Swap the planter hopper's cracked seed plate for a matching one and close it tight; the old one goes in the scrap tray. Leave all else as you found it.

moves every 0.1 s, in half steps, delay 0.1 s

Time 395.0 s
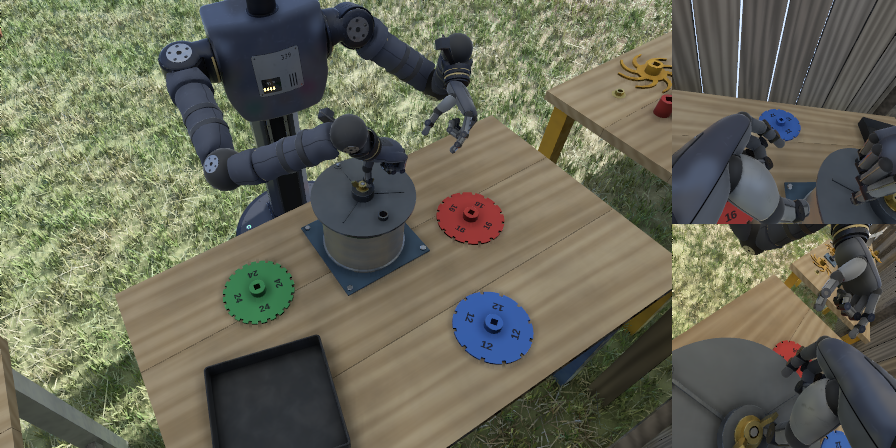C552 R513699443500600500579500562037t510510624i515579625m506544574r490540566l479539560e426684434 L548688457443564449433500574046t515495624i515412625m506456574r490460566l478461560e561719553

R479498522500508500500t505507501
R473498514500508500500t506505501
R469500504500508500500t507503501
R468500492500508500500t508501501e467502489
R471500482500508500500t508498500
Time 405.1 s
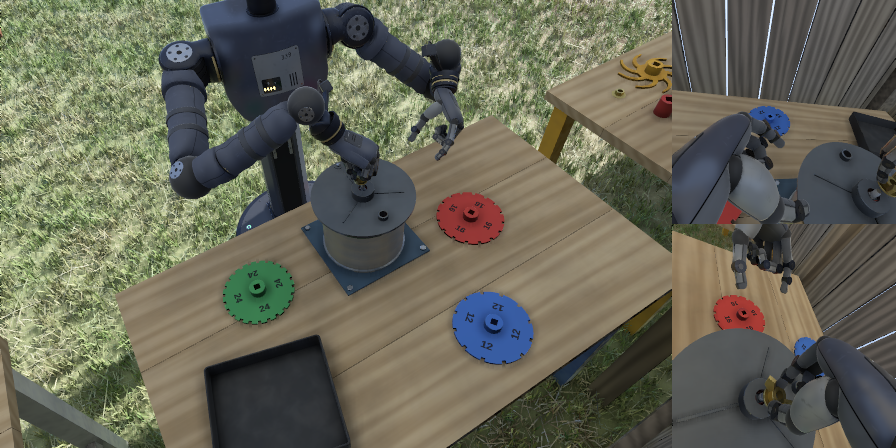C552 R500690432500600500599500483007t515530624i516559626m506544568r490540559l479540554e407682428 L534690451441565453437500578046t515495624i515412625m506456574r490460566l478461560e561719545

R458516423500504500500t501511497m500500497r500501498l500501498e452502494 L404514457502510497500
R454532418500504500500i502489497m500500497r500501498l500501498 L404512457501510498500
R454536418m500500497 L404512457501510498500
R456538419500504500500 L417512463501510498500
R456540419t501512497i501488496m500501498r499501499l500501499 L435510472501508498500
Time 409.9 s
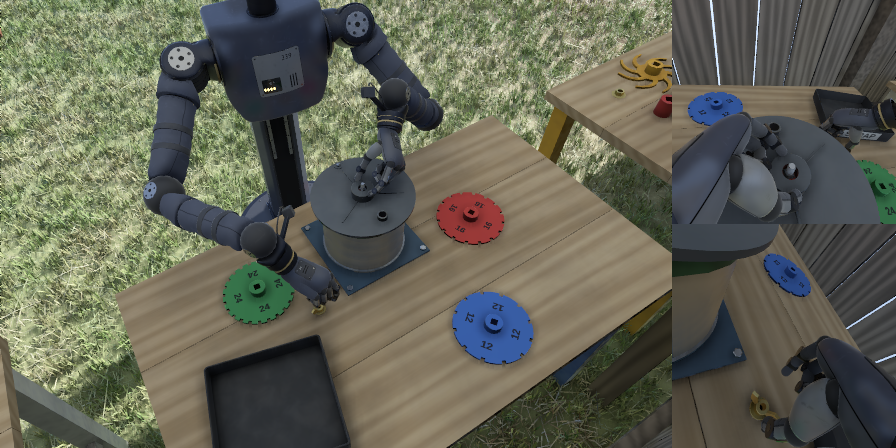C552 R476736386504600504594498466035t515512625i515581626m507544574r490540566l479540559e385702433 L504700437438568461447499585013t513475623i516437623m506456569r491460561l479461555e551725525

R513414525517526484500 L535448512500498500500t502487496i502511497m500500497l500499498
R514418527515526483500e490482494 L567466525500494500500t498512505i497486506m500500508r499500507l500501506
R509450520509516489500 L552484523t499508505i497489506l500501507
R503484507 Lt499505503i497492504m500500507r500499506
Lt500497501i499501501
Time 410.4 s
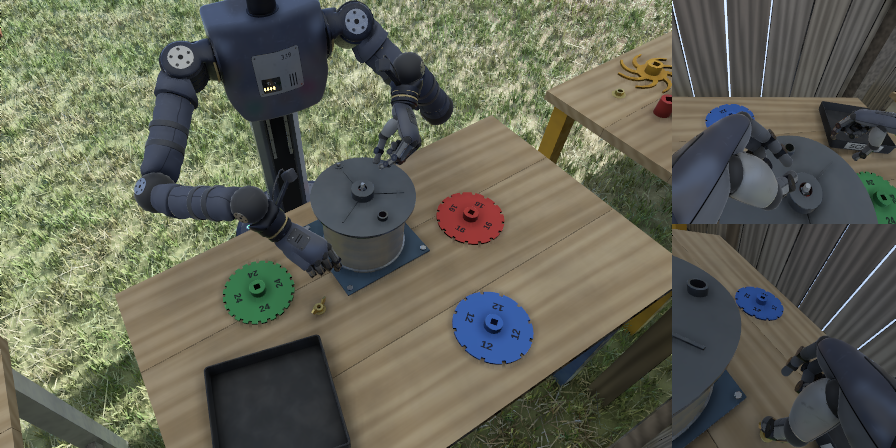C552 R480715394519597514583492445035t515512625i515581626m507544574r490540566l479540559e382698432 L513688441439568459445500583002t515466623i517440625m506457573r490461564l479461558e557718524

L498500496t500494500i500505500
Lt500495500i500505500
R501498503 Lt500495500i501506500
Lt500496500i501506500
L497504498500498500500t500510500i499492500
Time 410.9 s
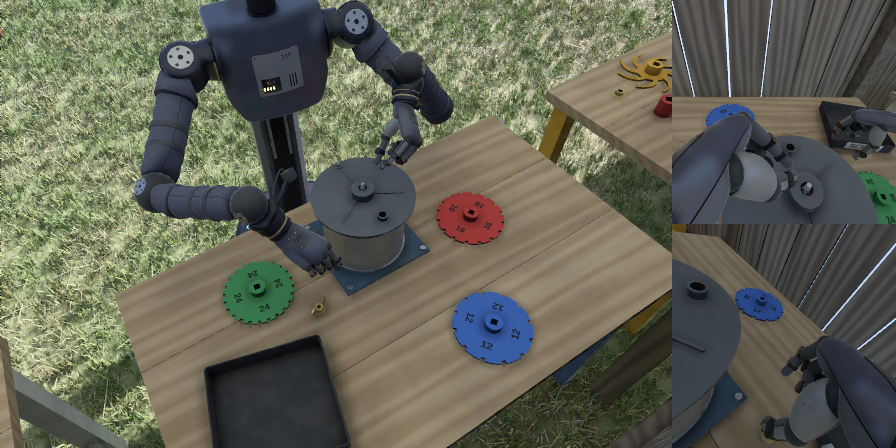C552 R480715393519597514583492445035t515512625i515581626m507544574r490540566l479540559e382698432 L513688441439568459445500583000t515460624i516444626m506457574r490460566l479461560e557718524

L487510494500494500500t500518500i498482500
L478512494500492500500t500526500i499476499
L476512492500492500500t500527500i500474499
L477514491500492500500
L479512492500492500500
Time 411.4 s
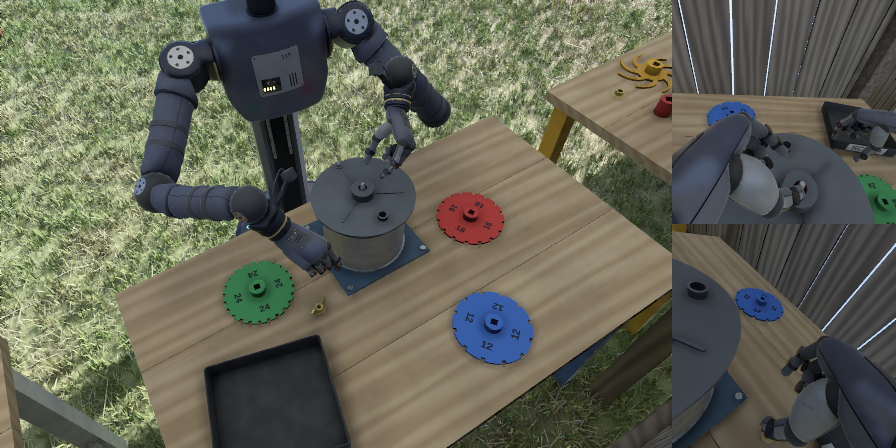C552 R479715393519597514583492445035t515512625i515581626m507544574r490540566l479540559e382698432 L509690439441568456440500580031t515485625i515421626m506457574r490460566l479461560e555720522

L483512494500492500500
L483510494500492500500
L482510496500494500500
L484508495500494500500
L487508494500494500500
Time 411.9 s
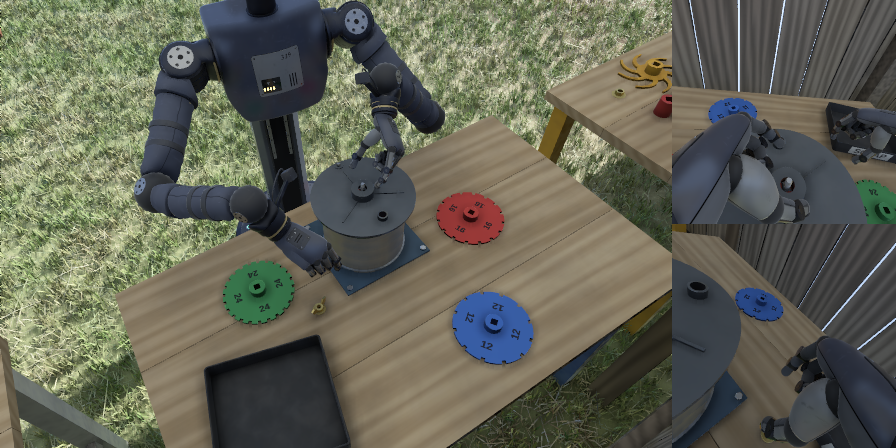C552 R479715393519597514583492445035t515512625i515581626m507544574r490540566l479540559e382698432 L504694437444568452435500576046t515495625i515412625m506457574r490460566l479461560e551722519

hold
hold
hold
L501522503
L501544506
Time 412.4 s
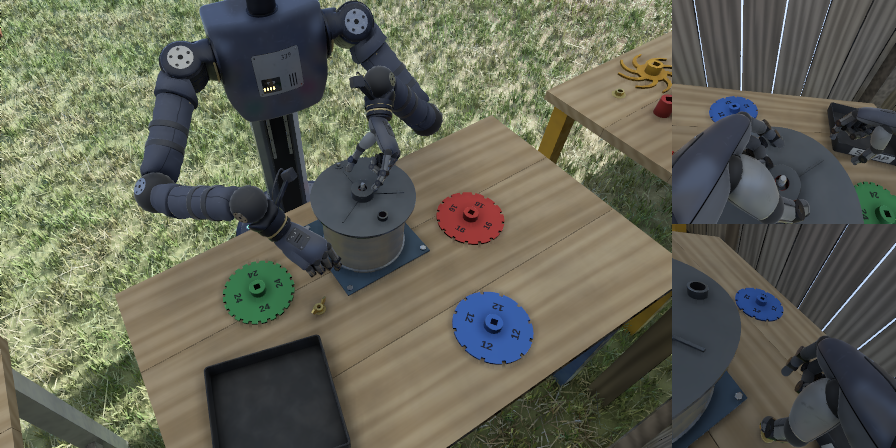C552 R480715393519597514583492445035t515512625i515581626m507544574r490540566l479540559e382698432 L502695436446568451433500574046t515495625i515412625m506457574r490460566l479461560e549723517

L502548504
L502538501
L500522500
L497508501
hold
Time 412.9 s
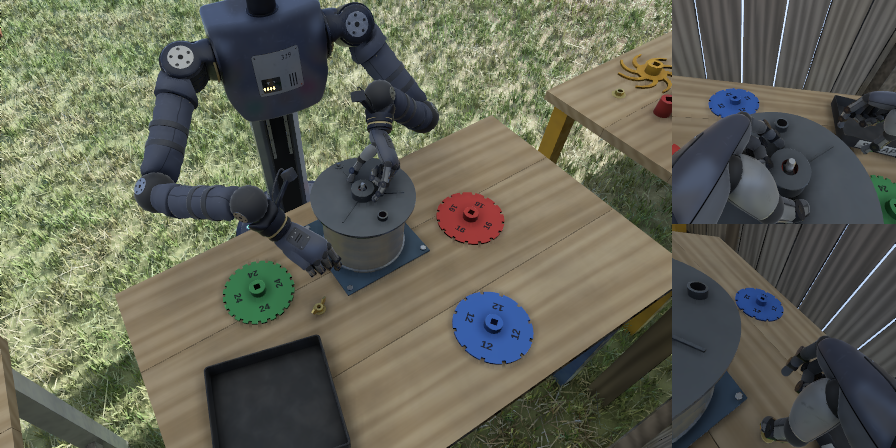C552 R480715393519597514583492446035t515512625i515581626m507544574r490540566l479540559e382698432 L503705437446568451433500574046t515495625i515412625m506457574r490460566l479461560e548728526

L500500500
Lt500497500i500506500
Lt500496500
Lt500496500i500506500
Lt500496500i500506500
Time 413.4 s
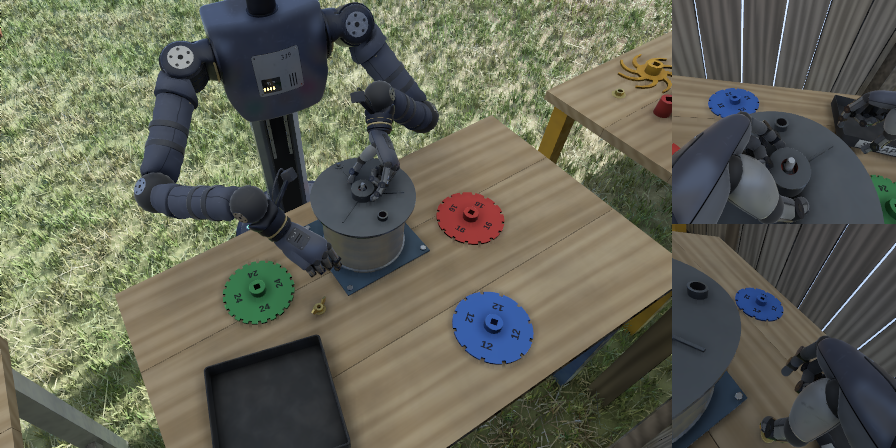C552 R480715393519597514583492445035t515512625i515581626m507544574r490540566l479540559e382698432 L503705437446568451433500574040t515492625i515417625m506457574r490460566l479461560e548728526

hold
Lt500497500i499500500
Lt500497500
Lt500497500
Lt500496500
Lt500496500
Lt500496500
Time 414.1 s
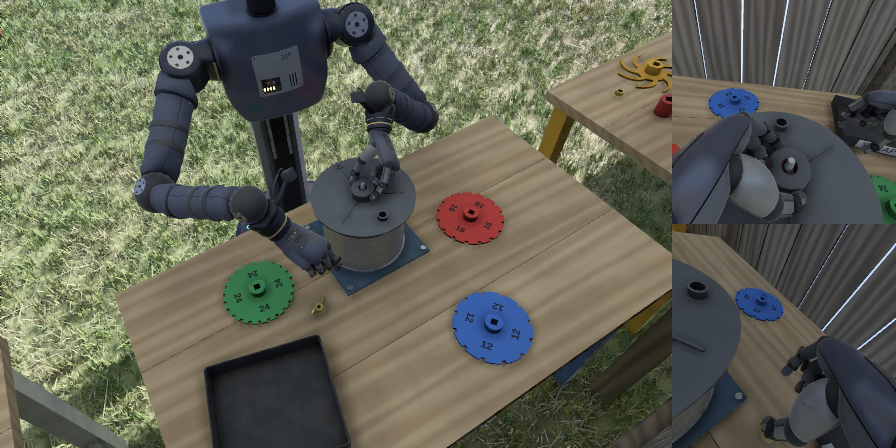C552 R479715393519597514583492445035t515512625i515581626m507544574r490540566l479540559e382698432 L503705437446568451433500574033t515485625i515419625m506457574r490460566l479461560e548728526

Lt500496499i501505500
Lt501485497i502517498m500500497r500500498l500499498
Lt502474494i503527494r500500497l501500497
Lt502471493i503530493m500500497l501500497
Lt502469492i503530492m500500497r500500497l501499497
Lm500500497r500500497l501500497
Lm500500497l500500498
Lm500500497r500500497l500500498
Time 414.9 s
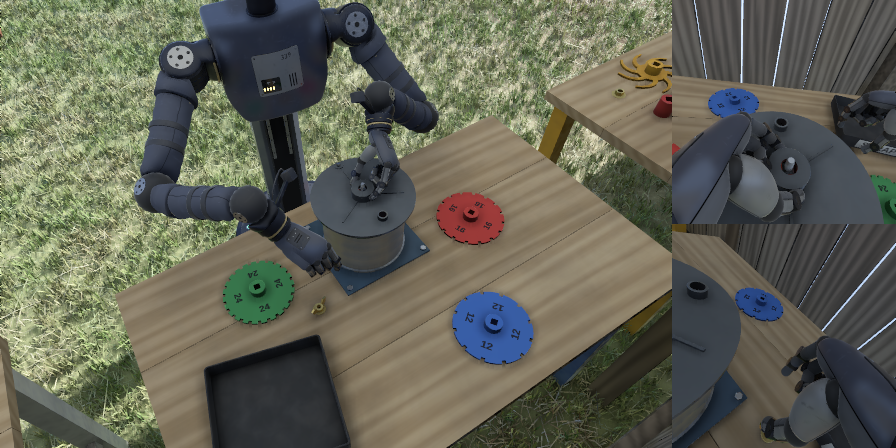C552 R479715393519597514583492445035t515512625i515581626m507544574r490540566l479540559e382698432 L503705437446568451433500574029t515483624i514422625m506457569r491460561l479460555e548728526

L500496500
L500476500m500500497r499499497l500499498
R501496503501502498500 L502450501
R502474508506510494500 L501430503t505469492i505530493m500500497l500499498
R506454518511518490500 L509426505498496499500
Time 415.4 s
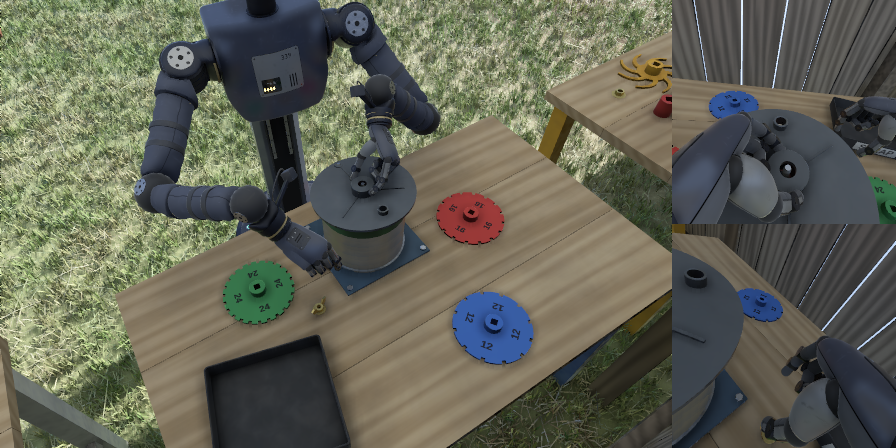C552 R480714394520597515582491444035t515512625i515581626m507544574r490540566l479540559e382698432 L502699437445568451433499574030t512485624i514423625m506457565r490459558l479459552e549726522

R515450533513522487500 L539438513498492499500t507467492i504527494m500499498r500499499l500499499e527462479
R524456548514524485500 L566466527500490500500t501484495i502515495m500498499
R530462558514526485500 L587486535500488500500r500499499
R526472549512520488500 L574498532500490500500t498511506i498491505m500501512r500501510l501502509
R511486523 L537502516t498509505i498492505
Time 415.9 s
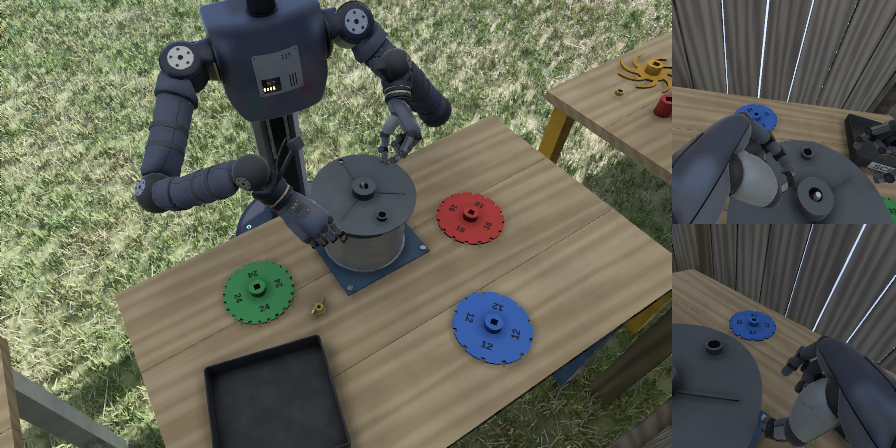C552 R486702405536591520567490426035t515512625i515581626m507544574r490540566l479540559e382699432 L518688443450568446427500568000t516457620i517447621m506455563r490458557l478459551e556719522

R501498503504502498500 Lt499506504i499495504
Lt500498501i500502501r500500502
R498500499500500500500 Lt500495500i501506500
Lt500494500i501507500
Lt500495500i501507499
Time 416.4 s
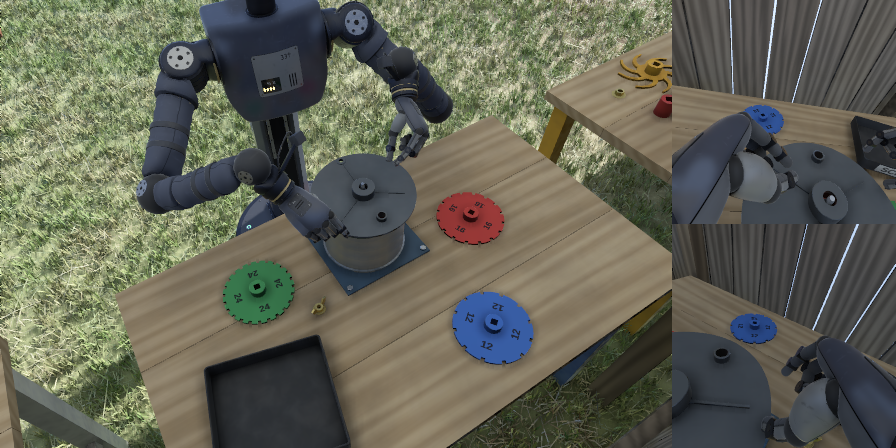C552 R486701407538590521565490424035t515512625i515581626m507544574r490540566l479540559e383699432 L520688444451568446426500567000t515461624i516443626m506457574r490460566l479461560e557719526

Lt500494498i501508497l500500499
Lt502483493i503519492m500500497r500500497l500500498
Lt502486495i503515495l501500497
Lt501496499i500505499m500500497r500500497
R498498496 L496500500t500501499i498501499
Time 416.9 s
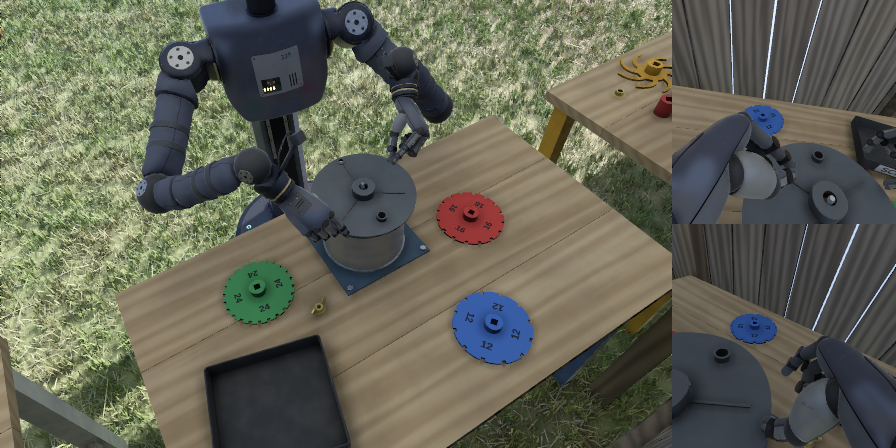C552 R486701407538590521565490424035t515512625i515581626m507544574r490540566l479540559e383699432 L520688444451568446426500567000t515458624i520449626m506456572r490460564l479461557e557719526

R492496486 L489502495t499515501i497486502m500500501r500500501l500500501
R487496480 L485504493502500501500t500529501i497466502m500500503r500500502l500500502
R486496477 L484504492t500532500i498464501m500500503r500500502
R486496477 L484504492502500501500i499474498m500500502r500500502l500500502
R487494480 L484504495502500501500i499484497
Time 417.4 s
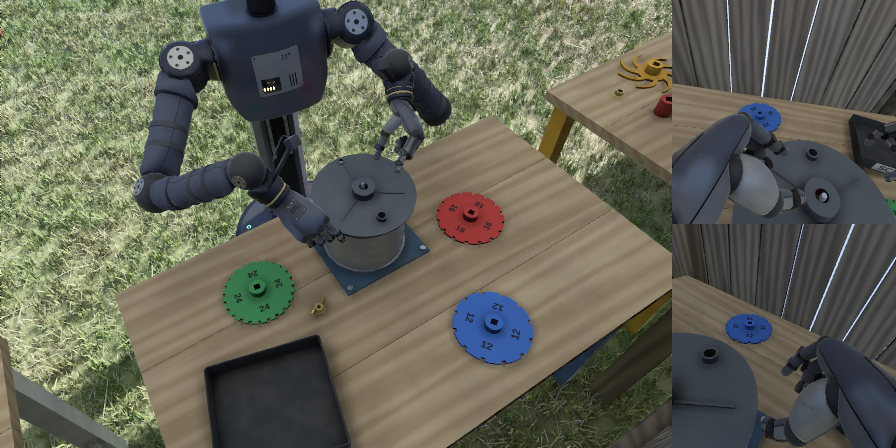C552 R484700402538590521565490425035t515512625i515581626m507544574r490540566l479540559e382698432 L517689442450568446426499567035t515489625i515420629m506457574r490460565l479461559e556719524

R487494480 L483504494502500501500
R488496478 L479504492502500501500i500498498
R492496483 L476506490502500501500
R495498492 L476506490502500501500
L477506491503500502500
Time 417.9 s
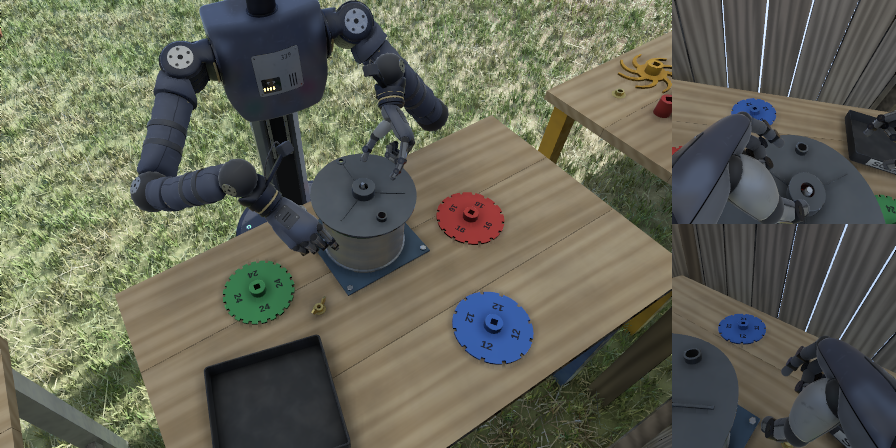C552 R481699397538590521565490425035t515512625i515581626m507544574r490540566l479540559e381697432 L511690440450569447426497567046t515495624i515411625m506457574r490460566l479461560e553720519

L477506491
L479504492502500501500
L483504494
L489504495
L489502495502500501500
